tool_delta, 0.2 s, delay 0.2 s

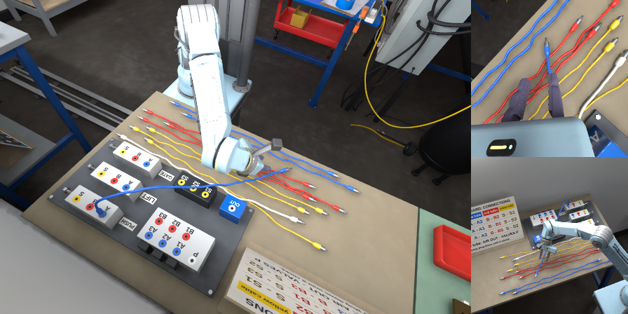R 144 589 371, 70 67 26, 41 -8 -91, 32. Camera 665, 8 82 56, 100 -9 0

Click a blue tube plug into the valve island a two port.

R515510544497511513500
